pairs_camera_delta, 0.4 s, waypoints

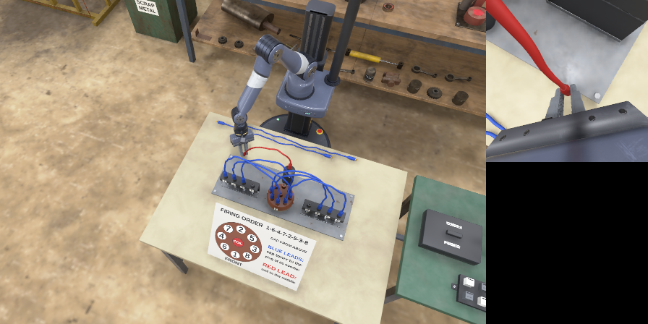R 5 -46 1724, 10 77 63, -91 32 -25, 15. Base. Camera 1529, -3 -49 -87

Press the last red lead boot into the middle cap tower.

position x=+87 y=+69 z=-117 rotation rx=-7.3 ry=+5.3 rz=-1.9 grip=-15 | base forward=+0 left=+0 turn_left=+0.0
